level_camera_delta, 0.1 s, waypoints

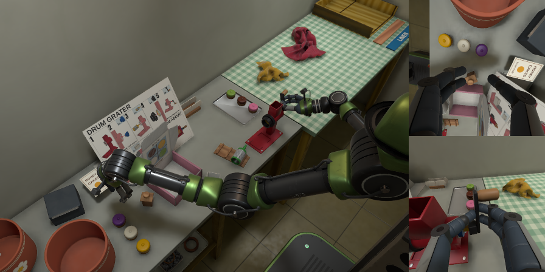R 372 1077 1099, -61 42 67, 73 -4 68, 0, tips 0 -8 144, 12 9 146, -12 9 146. L -289 1022 592, 0 100 0, -82 0 57, 38, tips 0 28 146, 12 -27 146, -12 -27 147. Base. Camera 1232, 1 77 64, 100 -1 0

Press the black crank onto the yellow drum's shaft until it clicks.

R498501500498500498500t500525486i500476487m500475486 L500500500500500500499t500500499i500500500m500500500 B500500500
